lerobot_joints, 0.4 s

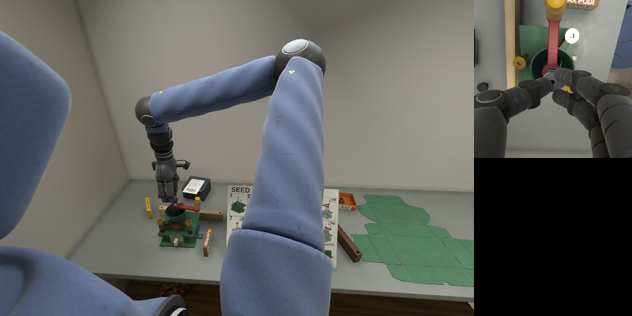R joints 117 8 -107 110 -69 20 5, 618 136 229, 0 0 -100, -99 -12 0, 0, tips 0 -13 175, 15 10 178, -15 10 177. Torso joints 683. Base. Camera 10 -239 798, 84 16 -51, 19 -98 -1
{"j1.pos": 117.1, "j2.pos": 7.8, "j3.pos": -106.6, "j4.pos": 110.1, "j5.pos": -68.9, "j6.pos": 20.5, "j7.pos": 5.5, "grip.pos": 0, "thumb_x.pos": 0.0, "thumb_y.pos": -12.9, "thumb_z.pos": 175.1, "index_x.pos": 15.2, "index_y.pos": 10.1, "index_z.pos": 177.7, "middle_x.pos": -15.2, "middle_y.pos": 10.0, "middle_z.pos": 177.3, "t1.pos": 683.2, "forward.pos": 0.0, "left.pos": 0.0, "turn_left.pos": 0.0}

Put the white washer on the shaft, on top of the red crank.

{"j1.pos": 116.5, "j2.pos": 7.7, "j3.pos": -107.0, "j4.pos": 110.1, "j5.pos": -68.7, "j6.pos": 19.8, "j7.pos": 5.4, "grip.pos": 0, "thumb_x.pos": 0.0, "thumb_y.pos": 22.0, "thumb_z.pos": 153.1, "index_x.pos": 15.2, "index_y.pos": -18.7, "index_z.pos": 161.2, "middle_x.pos": -15.2, "middle_y.pos": -17.0, "middle_z.pos": 162.3, "t1.pos": 683.2, "forward.pos": 0.0, "left.pos": 0.1, "turn_left.pos": 0.0}
